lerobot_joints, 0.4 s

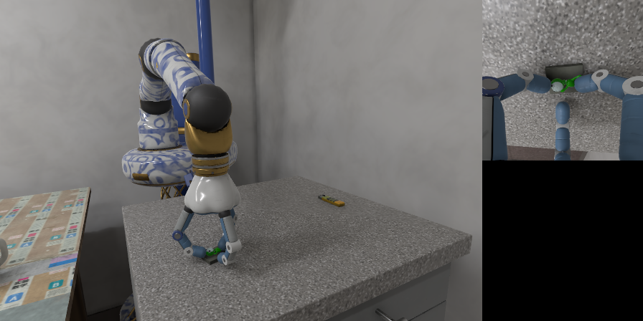R joints -38 69 12 50 -13 63 -64, 520 426 9, 0 -1 -100, -39 92 -1, 32, tips 0 -24 132, 21 12 133, -21 12 133. Torso joints 529. Camera 919 624 264, -92 -33 -20, -33 94 -4
{"j1.pos": -37.9, "j2.pos": 68.6, "j3.pos": 12.2, "j4.pos": 50.0, "j5.pos": -13.2, "j6.pos": 62.9, "j7.pos": -64.4, "grip.pos": 22, "thumb_x.pos": 0.0, "thumb_y.pos": -23.7, "thumb_z.pos": 132.3, "index_x.pos": 20.9, "index_y.pos": 12.0, "index_z.pos": 133.2, "middle_x.pos": -20.7, "middle_y.pos": 12.1, "middle_z.pos": 133.2, "t1.pos": 528.6}

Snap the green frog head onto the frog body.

{"j1.pos": -37.8, "j2.pos": 68.0, "j3.pos": 12.5, "j4.pos": 51.3, "j5.pos": -13.9, "j6.pos": 62.3, "j7.pos": -66.5, "grip.pos": 22, "thumb_x.pos": 0.0, "thumb_y.pos": -23.9, "thumb_z.pos": 132.4, "index_x.pos": 20.9, "index_y.pos": 12.0, "index_z.pos": 132.2, "middle_x.pos": -20.7, "middle_y.pos": 12.1, "middle_z.pos": 132.1, "t1.pos": 528.6}
